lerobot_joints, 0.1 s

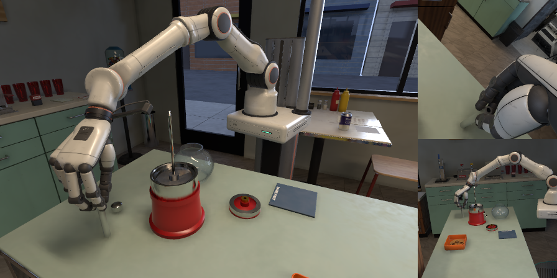R joints 7 52 67 31 42 -78, 852 10 110, 4 3 -100, 86 51 5, 4, tips 21 52 177, 34 76 178, 9 78 178, -14 58 85, -30 57 77. Torso joints 589. Base. Camera 1019 505 450, -70 -61 -38, -65 76 -1
{"j1.pos": 7.1, "j2.pos": 51.8, "j3.pos": 66.6, "j4.pos": 31.2, "j5.pos": 41.9, "j6.pos": -77.7, "grip.pos": 3, "thumb_x.pos": 21.4, "thumb_y.pos": 51.9, "thumb_z.pos": 176.5, "index_x.pos": 33.7, "index_y.pos": 76.3, "index_z.pos": 178.0, "middle_x.pos": 9.4, "middle_y.pos": 78.0, "middle_z.pos": 177.7, "ring_x.pos": -13.9, "ring_y.pos": 57.5, "ring_z.pos": 85.3, "little_x.pos": -30.2, "little_y.pos": 57.3, "little_z.pos": 77.0, "t1.pos": 588.6, "forward.pos": 0.0, "left.pos": 0.0, "turn_left.pos": 0.0}

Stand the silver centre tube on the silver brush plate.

{"j1.pos": 7.1, "j2.pos": 50.0, "j3.pos": 66.4, "j4.pos": 28.9, "j5.pos": 43.7, "j6.pos": -76.0, "grip.pos": 0, "thumb_x.pos": 22.5, "thumb_y.pos": 63.9, "thumb_z.pos": 172.7, "index_x.pos": 32.4, "index_y.pos": 70.3, "index_z.pos": 176.0, "middle_x.pos": 8.8, "middle_y.pos": 72.7, "middle_z.pos": 175.4, "ring_x.pos": -13.9, "ring_y.pos": 58.3, "ring_z.pos": 81.8, "little_x.pos": -30.1, "little_y.pos": 58.1, "little_z.pos": 74.3, "t1.pos": 588.7, "forward.pos": 0.0, "left.pos": 0.0, "turn_left.pos": 0.0}
